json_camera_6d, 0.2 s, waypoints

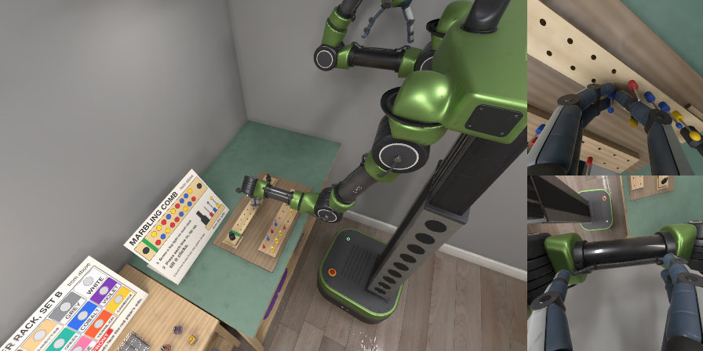R 422 -479 850, 10 65 76, -83 -37 42, 126, tips 0 -75 146, 12 74 147, -12 74 147. L -37 134 1279, 9 65 76, -4 -76 65, 1, tips 0 9 146, 12 -10 147, -12 -9 146. Base. Camera 1898, -9 -65 -76
{"right": {"position": [0.422, -0.479, 0.850], "rotation": [-0.551, 0.667, -0.501, -0.829, -0.368, 0.421], "gripper": 0.126, "thumb": [0.000, -0.075, 0.146], "index": [0.012, 0.074, 0.147], "middle": [-0.012, 0.074, 0.147]}, "left": {"position": [-0.037, 0.134, 1.279], "rotation": [-0.995, 0.091, 0.046, -0.039, -0.757, 0.652], "gripper": 0.001, "thumb": [0.000, 0.009, 0.146], "index": [0.012, -0.010, 0.147], "middle": [-0.012, -0.009, 0.146]}, "base": [0.000, 0.000, 0.000]}

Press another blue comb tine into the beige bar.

{"right": {"position": [0.423, -0.479, 0.849], "rotation": [-0.552, 0.667, -0.500, -0.829, -0.370, 0.420], "gripper": 0.126, "thumb": [0.000, -0.075, 0.146], "index": [0.012, 0.074, 0.147], "middle": [-0.012, 0.074, 0.147]}, "left": {"position": [-0.038, 0.126, 1.269], "rotation": [-0.995, 0.091, 0.046, -0.039, -0.757, 0.652], "gripper": 0.003, "thumb": [0.000, 0.012, 0.146], "index": [0.012, -0.012, 0.147], "middle": [-0.012, -0.011, 0.146]}, "base": [0.000, 0.000, 0.000]}
